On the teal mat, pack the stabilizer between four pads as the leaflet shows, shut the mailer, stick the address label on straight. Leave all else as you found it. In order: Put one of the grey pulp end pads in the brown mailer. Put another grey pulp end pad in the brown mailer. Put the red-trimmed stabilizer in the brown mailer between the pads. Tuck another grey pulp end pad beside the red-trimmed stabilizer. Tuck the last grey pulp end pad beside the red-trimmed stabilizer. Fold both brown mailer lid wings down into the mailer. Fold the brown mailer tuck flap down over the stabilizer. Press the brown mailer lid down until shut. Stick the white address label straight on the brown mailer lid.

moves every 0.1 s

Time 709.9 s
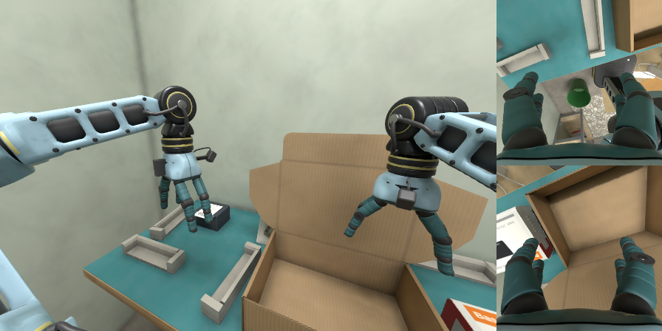C514 R567553318500600500426500567112t519434631i519566631m481566631r481434631e562530248 L464547335500600500574500433111t519566631i519434631m481434631r481566631e413518285 E542514

R501501499 L502500500
E490505
E465518
L501501500 E431536
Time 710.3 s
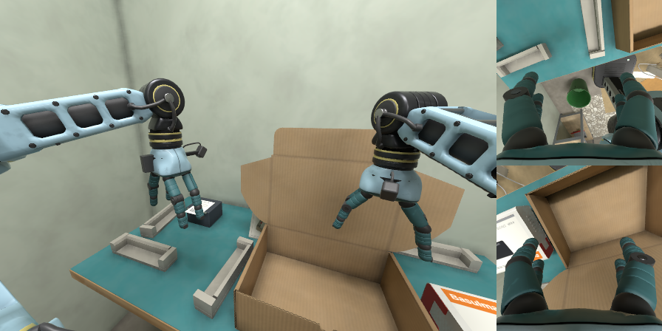C517 R559552323500600500421500561112t519434631i519566631m481566631r481434631e560529253 L455546332500600500579500439111t519566631i519434631m481434631r481566631e408517278 E537516

R502502500 E401552
E386560
E389557
E412546
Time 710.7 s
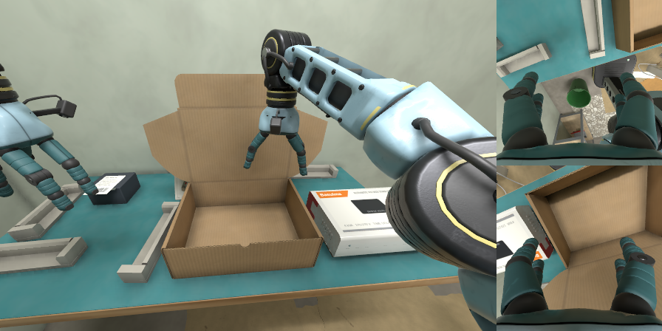C529 R516547340500600500403500523112t519434631i519566631m481566631r481434631e544524276 L417541305500600500597500477111t519566631i519434631m481434631r481566631e396512237 E514529

E446528
hold
hold
hold
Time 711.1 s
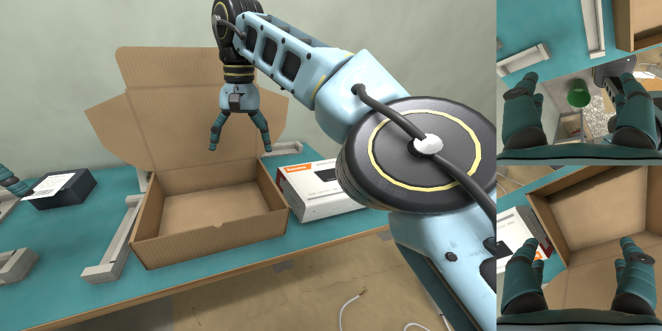C534 R494545341500600500400500505112t519434631i519566631m481566631r481434631e534522284 L404539289500600500600500495111t519566631i519434631m481434631r481566631e396510218 E503534

hold
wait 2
R515500497502495499500
R528500492503490497500
R539499488505487497500
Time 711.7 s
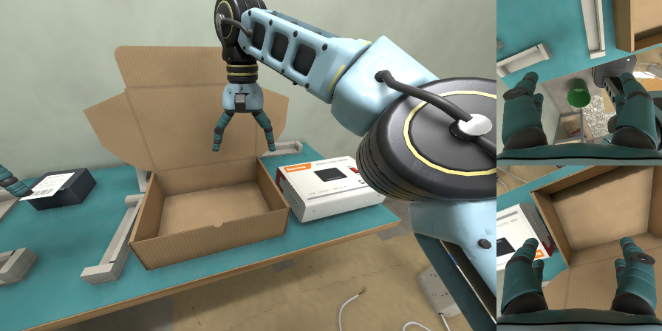C535 R498545340502600502400502500112t519434631i519566631m481566631r481434631e544517284 L404539289500600500600500495111t519566631i519434631m481434631r481566631e396510218 E503534

R543499485505485496500
R553499482506481495500
R565499478507476493500
R575499476509473492500
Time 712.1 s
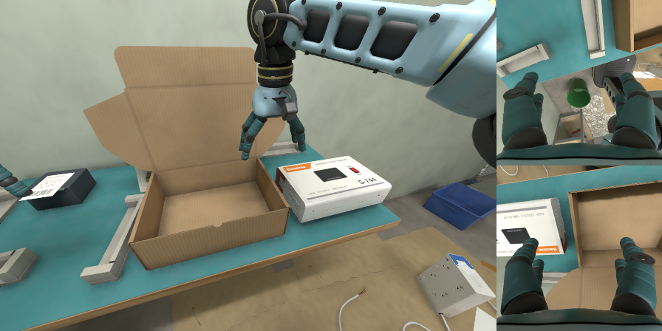C535 R516545335506599512403509478112t519434631i519566631m481566631r481434631e568509279 L403539289501600500600499495111t519566631i519434631m481434631r481566631e396510218 E503534

R578499475509472492500
R578499475509472492500
R577498475509472491500e570516458
R578498475509472491500e566524455
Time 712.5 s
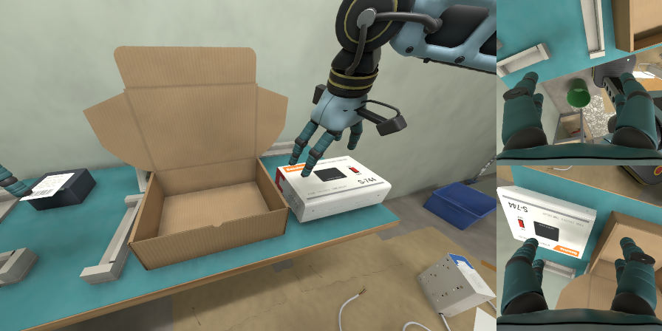C535 R542544326508596527417522449112t519434631i519566631m481566631r481434631e596511266 L403539289500600500600500495111t519566631i519434631m481434631r481566631e396510218 E503534

R578499475509472491500e561533454
R579499476509473491500
R579500476509473490500
R579499476509473490500
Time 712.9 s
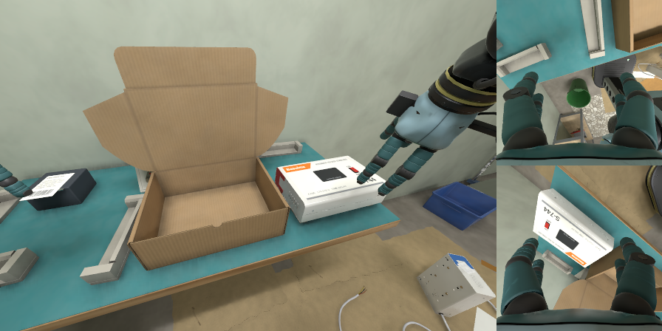C534 R566543319506591540437535430112t519434631i519566631m481566631r481434631e617526249 L403539289500600500600500495111t519566631i519434631m481434631r481566631e396510218 E503534

R572500478508475491500
R550501485505483494500
R526501493502492496500
R509501499
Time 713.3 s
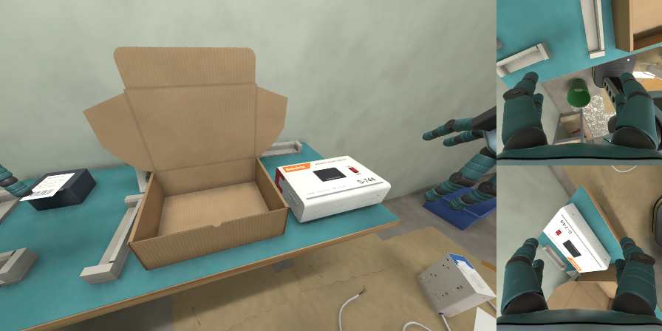C534 R587542312501586550462547420112t519434631i519566631m481566631r481434631e625542239 L403539289500600500600500495111t519566631i519434631m481434631r481566631e395510218 E503534

hold
hold
hold
hold
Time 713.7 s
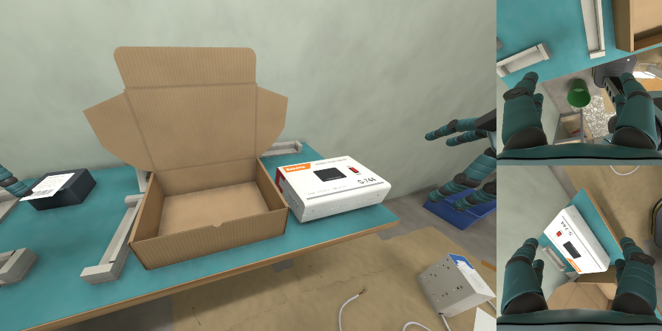C534 R588542312502587550462547420112t519434631i519566631m481566631r481434631e626542239 L403539289500600500600500495111t519566631i519434631m481434631r481566631e396510218 E503534

hold
R502502502
hold
R502502502
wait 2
L501500501
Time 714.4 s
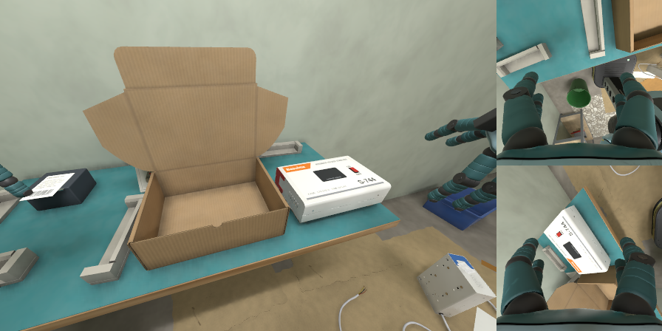C534 R588542312503587550462547420112t519434631i519566631m481566631r481434631e626542239 L403539289500600500600500495111t519566631i519434631m481434631r481566631e396510218 E503534

R501498501e500497501 L501496501e500496500
R501491501e500490501 L501490501e500490500
R502484501e500482501 L501483501e500482500
R501477501e500476501 L501476501e500477500
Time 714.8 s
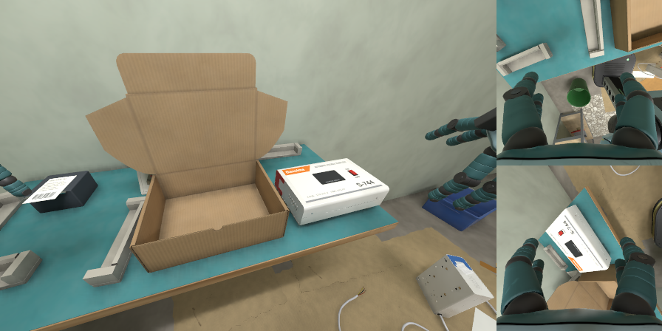C535 R588542312503587550462547420112t519434631i519566631m481566631r481434631e626543239 L403539289500600500600500495111t519566631i519434631m481434631r481566631e396511218 E503534

R501471501e499471502 L501470501e501473501
R501470501e499470502 L502469501e501473501
R501472501e499471501 L501471501e500474501
R501474501e500473501 L501474501e499475500
